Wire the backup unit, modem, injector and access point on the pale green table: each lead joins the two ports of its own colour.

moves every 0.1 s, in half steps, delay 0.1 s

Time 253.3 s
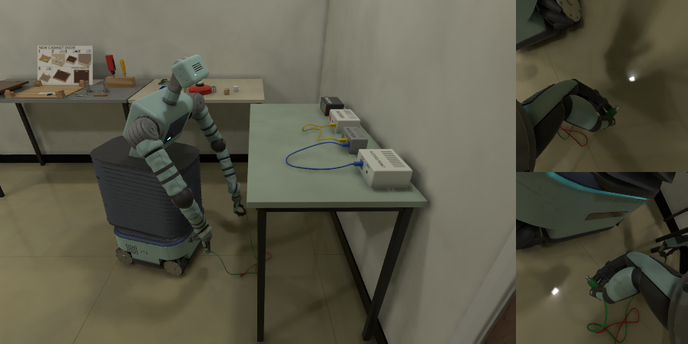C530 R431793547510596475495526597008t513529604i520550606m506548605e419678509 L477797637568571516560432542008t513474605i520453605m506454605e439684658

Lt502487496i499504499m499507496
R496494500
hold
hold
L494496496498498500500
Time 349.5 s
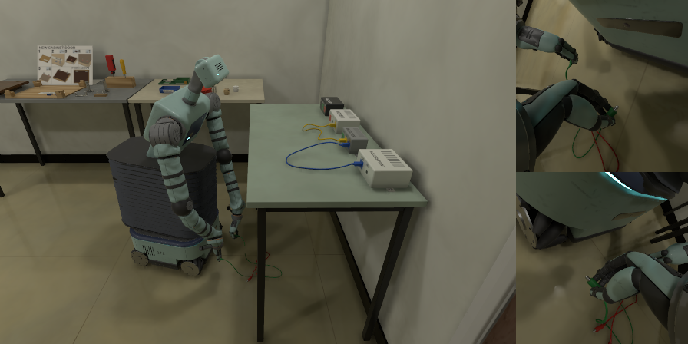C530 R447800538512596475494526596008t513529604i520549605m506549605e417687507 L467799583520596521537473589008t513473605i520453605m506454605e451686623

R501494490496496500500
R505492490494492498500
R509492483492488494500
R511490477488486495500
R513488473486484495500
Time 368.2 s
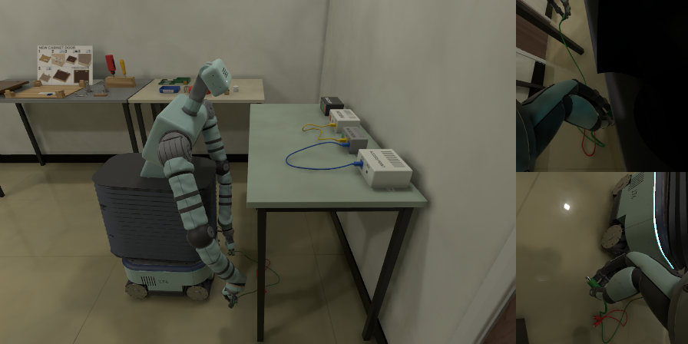C530 R473790466535593507421526556008t513529604i520549605m505548606e448676448 L462801551499597522460479589007t512473605i520453605m505454605e450686592

hold
R498498502500502500500 L500496502500502500500
R496502504 L500496506500504500500
R492504508498504500500 L499494512500506500500e507502520
R489508513496508502500 L497494516500508502500e511502523
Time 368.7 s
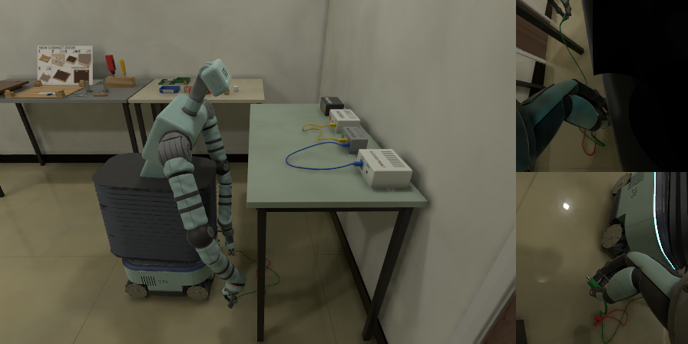C530 R472791466535593507422526557008t513529604i520549605m505548606e448676449 L462801552500597523461479590007t512473605i520453605m505454605e450686592

R487510515496510502500 L497496518500508502500e513500519
R485512515496510502500 L497496522500510500500
R485512515496508502500 L497496522502512500500
R485512515496508502500 L497496522502512500500
R485512515496510502500 L497496524500510500500
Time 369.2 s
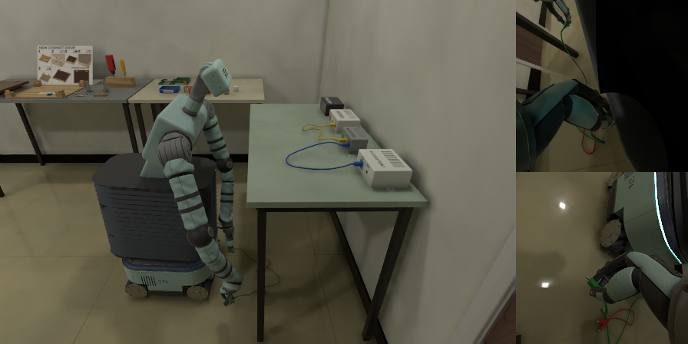C530 R469795470533594500426526562008t513529604i520549605m505548606e447679452 L461801557502597524470478593007t512473605i520453605m505454605e454686599

R485512517496510502500 L497496524500510500500
R487512517496510502500 L497496522502512502500
R487512515496510502500 L497496522502512502500
R487514515496508502500 L497496522500510500500
R487514515498508502500 L497496522500510500500
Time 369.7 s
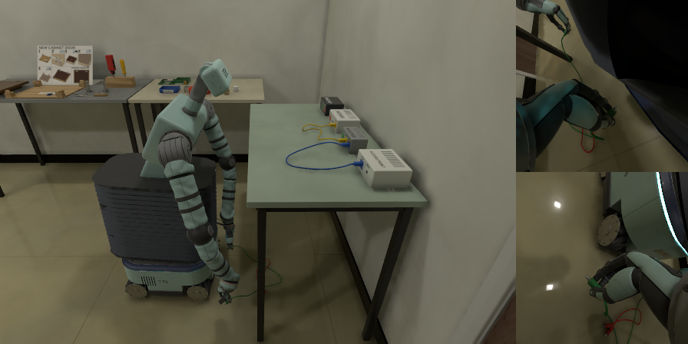C530 R465800474531595494432526568008t513529604i520549605m505548606e445683459 L460801563504597524480477595007t512473605i520453605m505454605e457685604

R487510515498510502500 L497496520502510500500
R487508515496508502500 L499496518502508500500
R491506511498506502500 L499496510500506500500
R494502504 L498496506500504500500
L498496504
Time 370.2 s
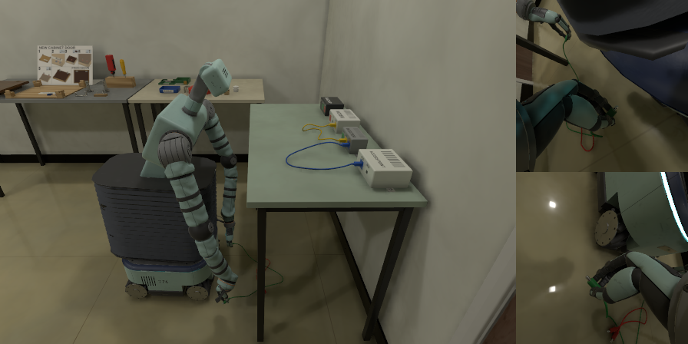C530 R462804477528596491436526572008t513529604i520549605m505548605e444686468 L460800568505597525487476596007t512473605i520453605m505454605e459685607

R498496502498500500500
hold
hold
R500494500
R504494500 L502496502 B499500500
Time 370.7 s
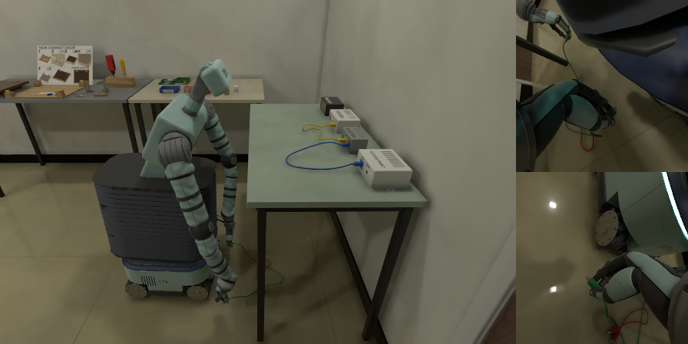C530 R462804477528596490436526572008t513529604i520549605m505548605e445686469 L460800568505597525487476596007t512473605i520453605m505454605e459685608

R508494502 L506496502 B496499500
R508494504 L510496501 B495499500
R508494504 L510496501 B494499500
R506494502e516502543 L508498504 B495499500
R502494502e512502535 L504498502
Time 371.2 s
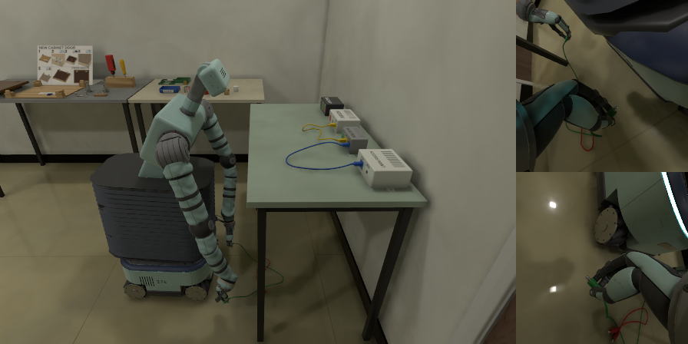C530 R461804477528596490436526572008t513529604i520549605m505548605e444686472 L460801568505597525488476596007t512473605i520453605m505454605e458684607

hold
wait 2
R500494500
hold
hold
R500494502
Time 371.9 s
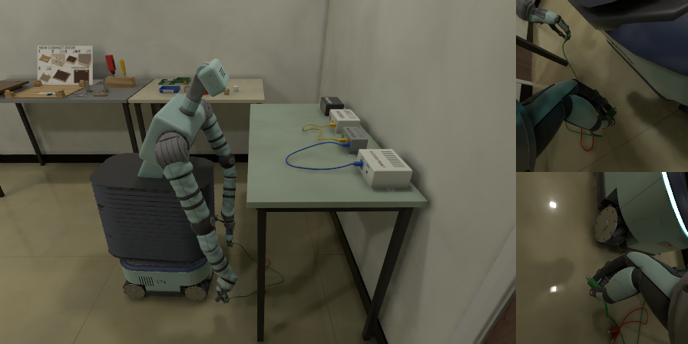C530 R462804477528595490436526572008t513529604i520549605m505548605e445687476 L460801568505597525487476596007t512473605i520453605m505454605e457684607

R504494506500500498500e500498494
R511494509498500496500e499498480
R511492513498500496500e498496472
R513490517498500496500
R515490519498500496500t500511496
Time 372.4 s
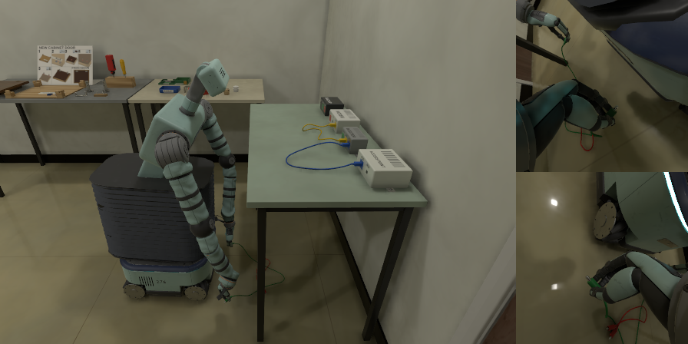C530 R464804480530595489437529572008t513529604i520549605m505548605e445686472 L460801568505597525487476596007t512473605i520453605m505454605e457684607

R517490519498498494500
R517492519498498494500
R515492517500500496500
R513492515500500496500
R509492512498500496500
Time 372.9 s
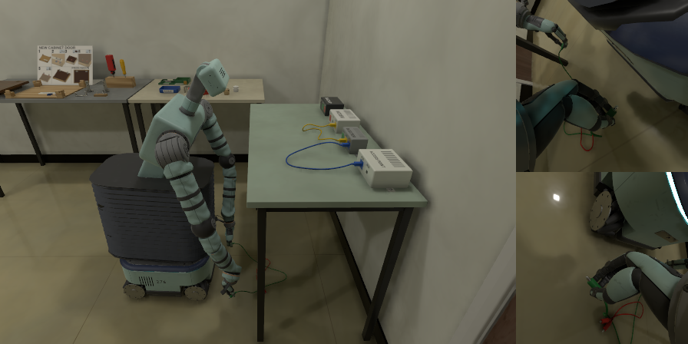C530 R469803485534593487437533571008t512529604i520549605m505548606e446685471 L460801568505597525487476596007t512473605i520453605m505454605e457684607

R504494508
R502494502
hold
hold
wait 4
R498494500
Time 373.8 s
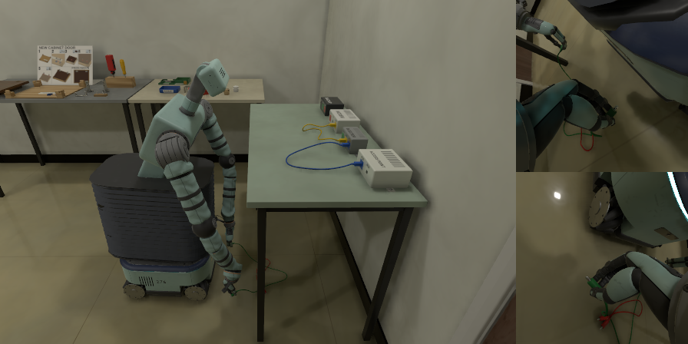C530 R470802486535593486438534571008t512529604i520549605m505548606e447685471 L460801568505597525487476596007t512473605i520453605m505454605e457684607

hold
hold
hold
R498492500500498500500
R498488498502496500500
R502482496504494500500m500493496
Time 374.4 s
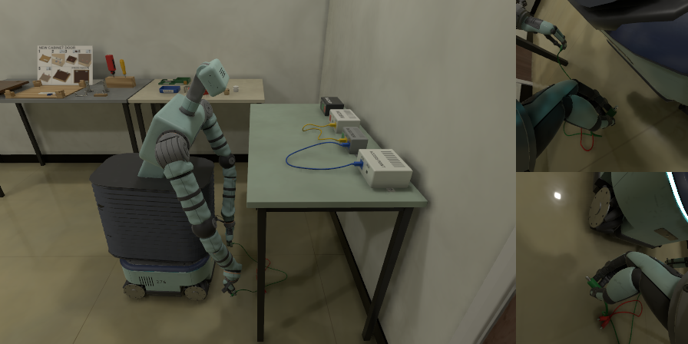C530 R470802486535593487437534570008t512529604i520549605m505548606e447684469 L460801568505597525487476596007t512473605i520453605m505454605e457684607

R502476494506492502500
R502472492508490502500
R503470490510488501500
R503470490508488502500
R502472492508490502500
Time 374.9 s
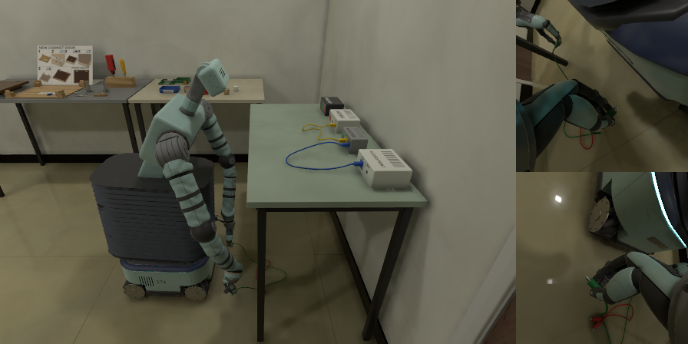C530 R471797484535594495431529567007t512528604i520549605m506548605e448681460 L460801568505597525487476596007t512473605i520453605m505454605e457684607

R502476494508492502500
R502480494506494502500
R500486494502496500500
R500492498t502511497i499496499
R502496494500498500500
